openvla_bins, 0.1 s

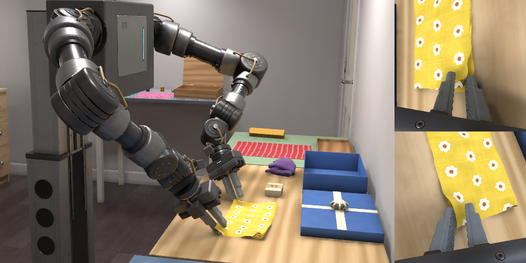R 53 231 1354, 55 69 47, 83 -40 -40, 16. L 114 185 1577, 31 86 -39, -69 49 53, 16. Base. Camera 523, 1 -98 -20

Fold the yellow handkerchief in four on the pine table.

122 126 124 128 128 128 36 125 124 132 128 128 128 44 128 128 128
